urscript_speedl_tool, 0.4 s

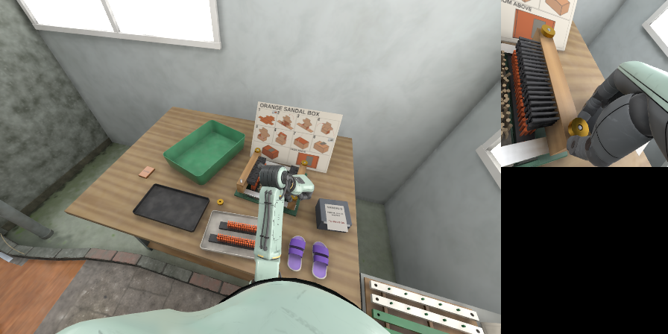R 182 695 463, 5 100 1, 89 -5 45, 12, tips 22 35 149, 23 79 151, 8 52 86, -13 49 77. Base. Head 28 48. Camera 812, 0 74 67, 100 0 0

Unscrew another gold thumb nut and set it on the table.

speedl(in_tool([0.000, 0.000, 0.000, 0.00, 0.00, -0.02]), a=5)
rq_move(255)
set_thumb([0.000, -0.005, 0.002])
set_index([-0.001, 0.006, 0.004])
set_middle([0.000, -0.001, -0.011])
set_ring([0.000, 0.000, -0.009])
set_base([0.000, 0.000, 0.000])
set_head([0.00, 0.00])
